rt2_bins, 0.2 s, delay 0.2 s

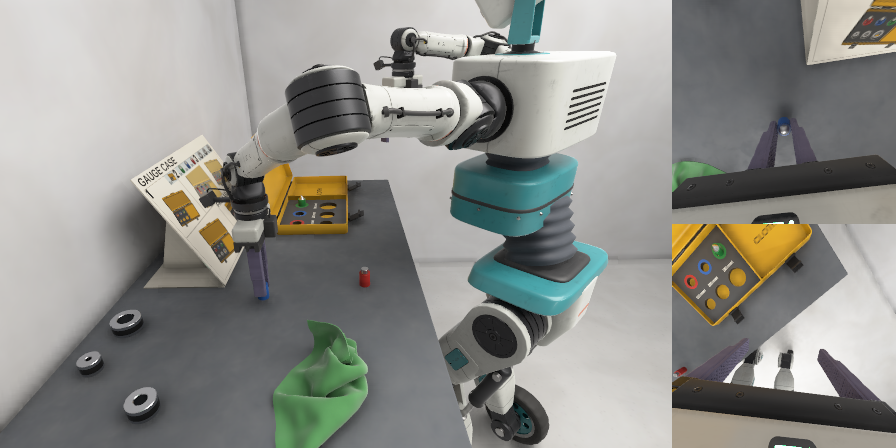R 435 -69 245, 0 0 -100, 0 -100 0, 128. L 297 527 42, 0 0 -100, 75 -66 0, 24. Base. Camera -311 823 497, 69 -58 -43, -65 -76 -3

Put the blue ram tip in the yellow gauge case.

0 128 128 128 128 128 128 0 152 103 144 128 128 128 255 128 128 128
